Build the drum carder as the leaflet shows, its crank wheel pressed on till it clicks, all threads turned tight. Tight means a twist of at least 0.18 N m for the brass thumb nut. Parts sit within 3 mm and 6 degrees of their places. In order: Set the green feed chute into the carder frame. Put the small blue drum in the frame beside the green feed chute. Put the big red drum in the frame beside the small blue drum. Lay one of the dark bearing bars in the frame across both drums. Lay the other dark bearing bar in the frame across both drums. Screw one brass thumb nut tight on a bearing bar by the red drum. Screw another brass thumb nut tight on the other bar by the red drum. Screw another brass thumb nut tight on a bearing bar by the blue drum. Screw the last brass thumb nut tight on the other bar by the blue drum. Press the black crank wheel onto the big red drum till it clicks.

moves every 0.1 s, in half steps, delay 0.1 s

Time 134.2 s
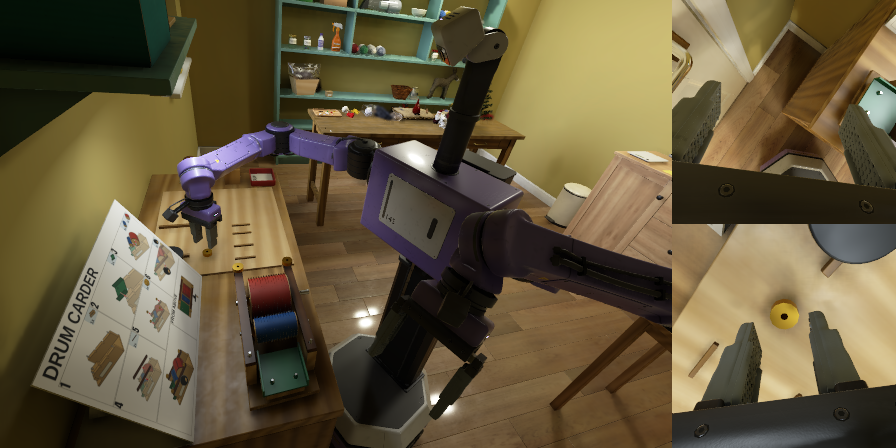C535 R426661433500600500407500537039e467605506 L536604308463587467433500574094e639571320

R500552502
R500548502500498500500
R500536500
R502520500
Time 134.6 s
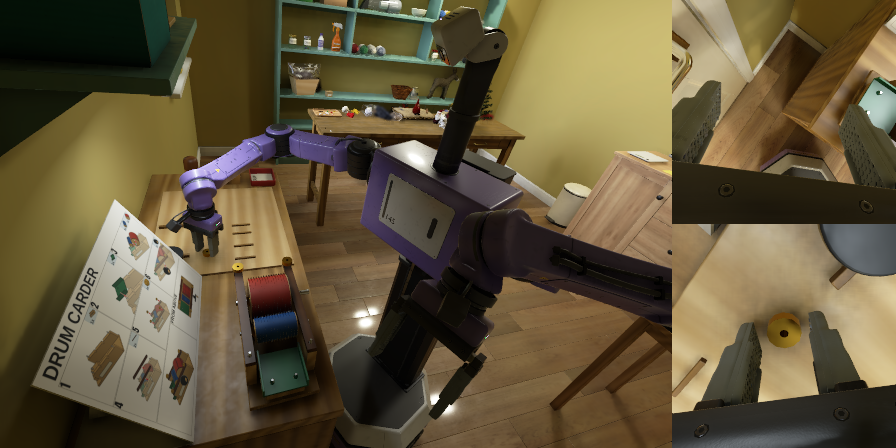C535 R426670433500600500406500534039e468606506 L536604308463587467433500574094e639571320

hold
hold
hold
R500500500500500500478
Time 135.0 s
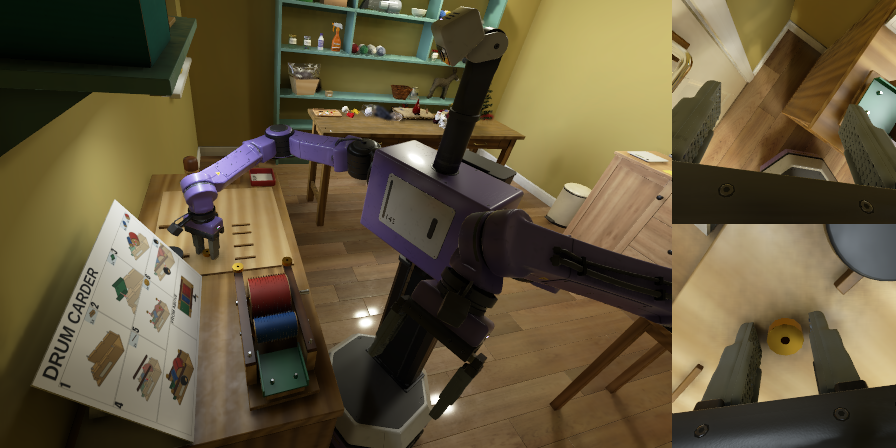C535 R426672433500600500406500534039e468607506 L536604308463587467433500574094e639571320

hold
hold
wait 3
R502478498500498500500
R506458494500492500500
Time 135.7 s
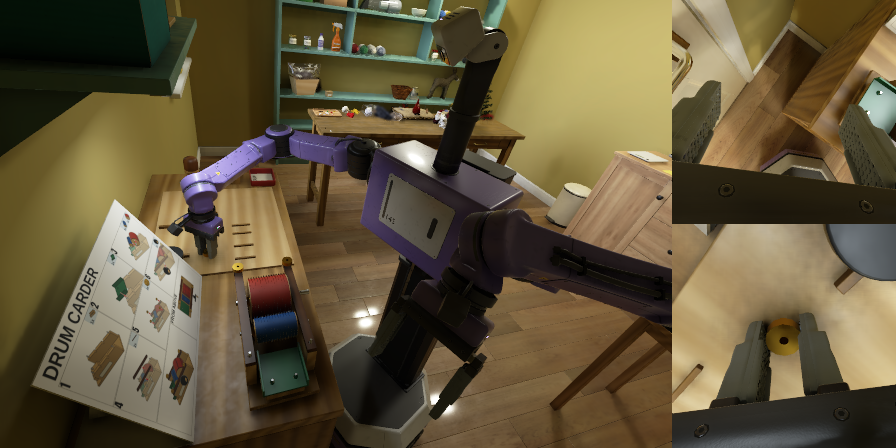C535 R426672433500600500406500534026e468607506 L536604308463587467433500574094e639571320

R514434484500480500500
R526426476500468500500
R532420470500458500500
R534422468500456502500
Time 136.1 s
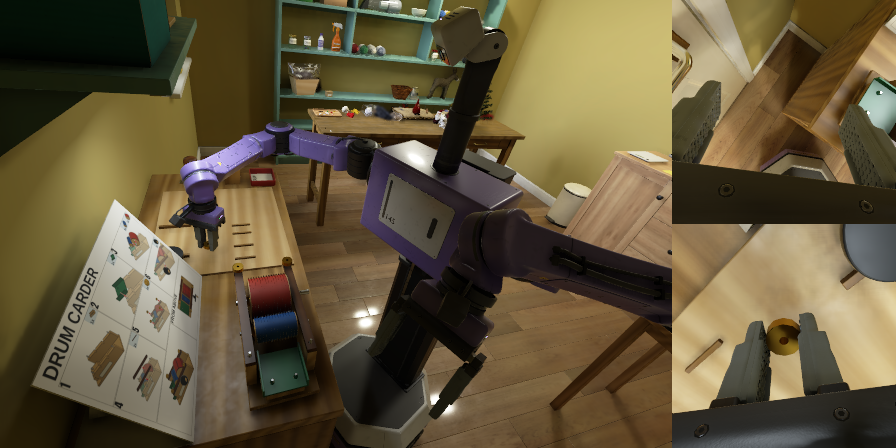C535 R429660430500600499402500521026e467604505 L536604308463587467433500574094e639571320

R536428464500454504500
R536436462498454508500e492486486
R538450462496456512500e496492490
R538462460494458516500
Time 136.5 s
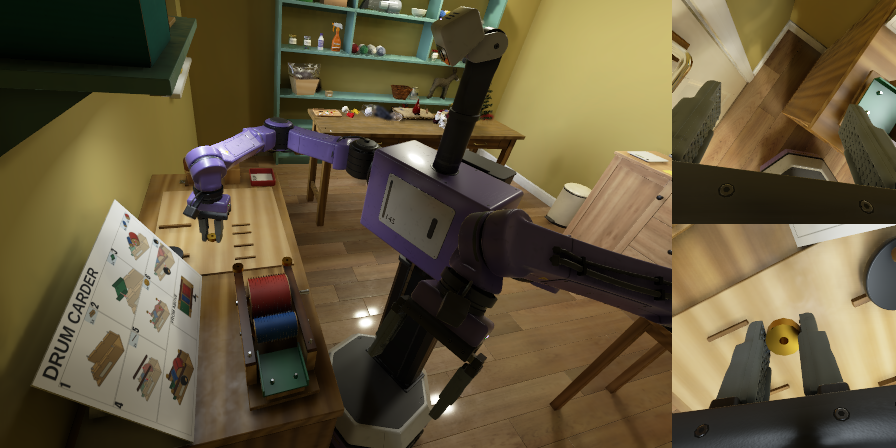C535 R435648424497600498400497492026e466601503 L536604308463587467433500574094e639571320

R538474458492460518500
R538480456492460520500
R536486456490460522500
R538486456490462522500
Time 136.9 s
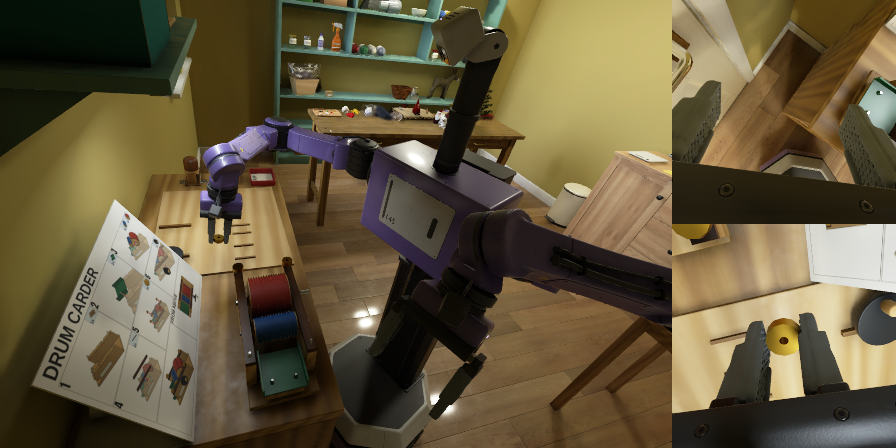C535 R441643416486599492406484468026e466600502 L536604308463587467433500574094e639571320

R538486456490462522500
R538486456490460522500
R540486454490460520500
R542486454492458518500
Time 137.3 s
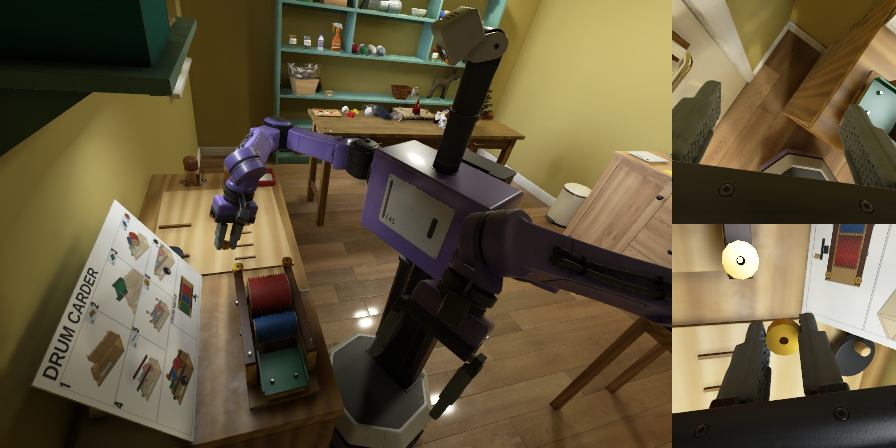C535 R448641408475595482420470448026e465599501 L536604308463587467433500574094e639571320

R543486452494458518500
R545486452498458516500e490504472
R547486451500456514500
R549486449502456512500
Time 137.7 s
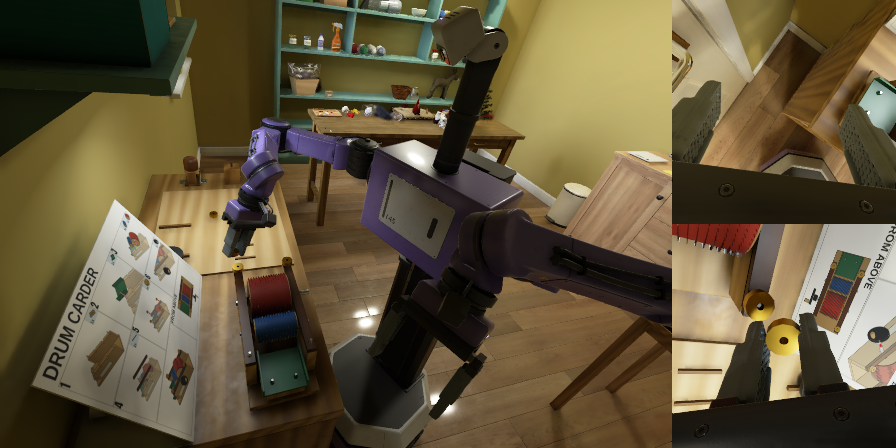C535 R455638399471592473440461431026e464599498 L536604308463587467433500574094e639571320

R549486449504456512500
R551484451506456510500
R551486451506456510500
R551486451508456508500
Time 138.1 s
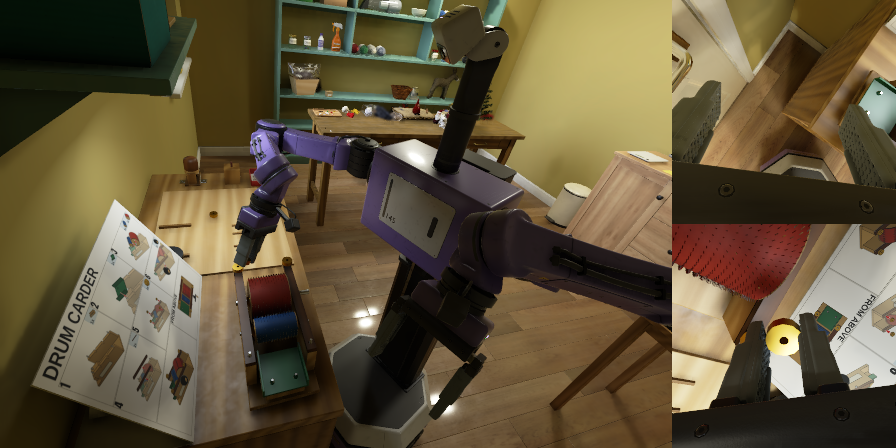C535 R464636390473591468464460416026e462598490 L536604308463587467433500574094e639571320

R552486453510456506500
R552486453510456506500
R550488455512456504500
R550488457514456502500
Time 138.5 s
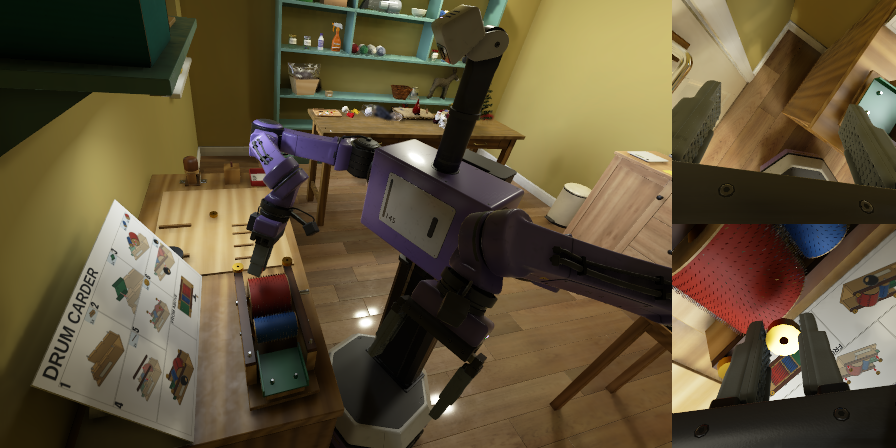C535 R473633381478592467490464407026e461595481 L536604308463587467433500574094e639571320

R550488459518458500500
R548488461520458498500e509482428
R548488461522460496500
R546490464524460496500
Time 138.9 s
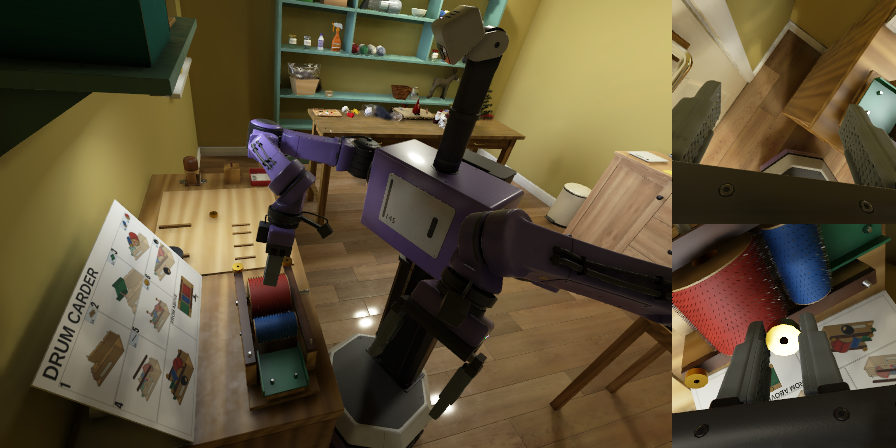C535 R482632374487595473515475404026e462591469 L536604308463587467433500574094e639571320

R546488466524462496500
R544490466524462496500
R544488466522462496500
R544490466522460496500
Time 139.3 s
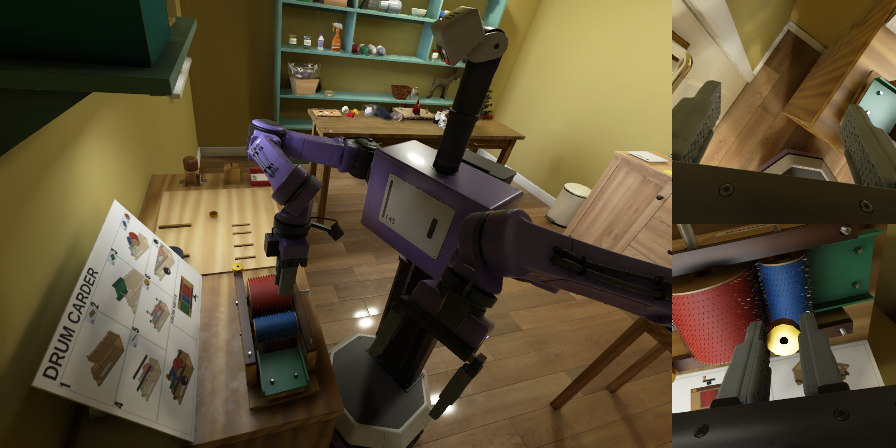C535 R490630367495599486537488408026e465586456 L536604308463587467433500574094e639571320

R546498464520460496500
R546508462518458498500
R550526457514458498500
R550542455508456500500
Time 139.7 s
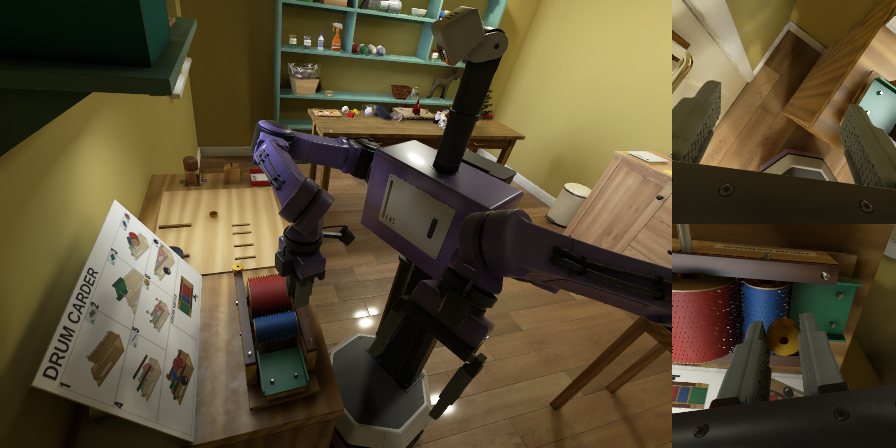C535 R498630361499600497559498419026e471582443 L536604308463587467433500574094e639571320

R548556457502460500500
R540564462500466500500
R524562476500478500500
R510554488
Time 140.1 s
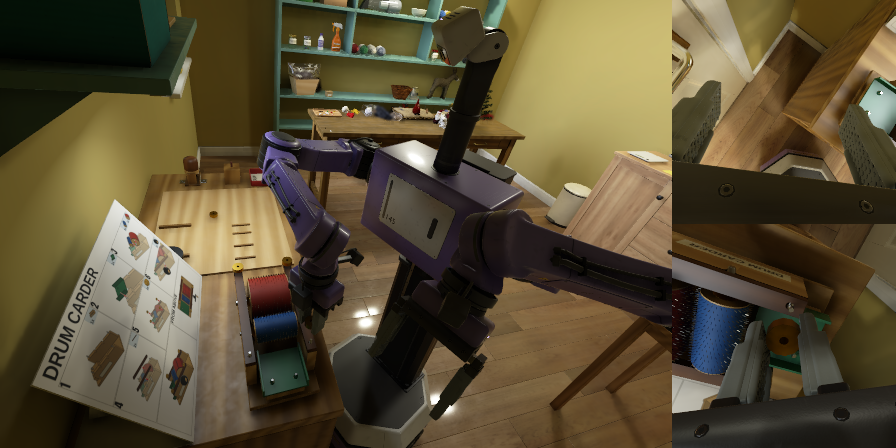C535 R506640353500600500576500435026e477585433 L536604308463587467433500574094e639571320

R502534498498496500500
hold
hold
hold
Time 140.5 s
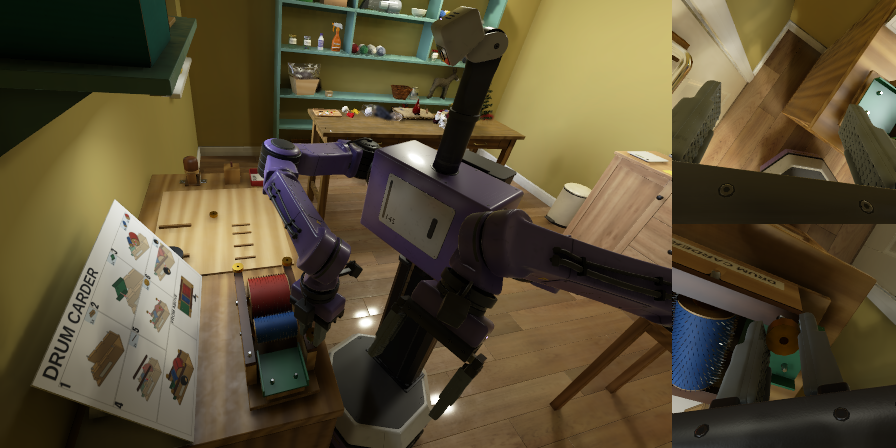C535 R506646352500600500578500438026e477589431 L536604308463587467433500574094e639571320

R500500500
hold
R498504500502500500500
R498508502
R498510502502502500500
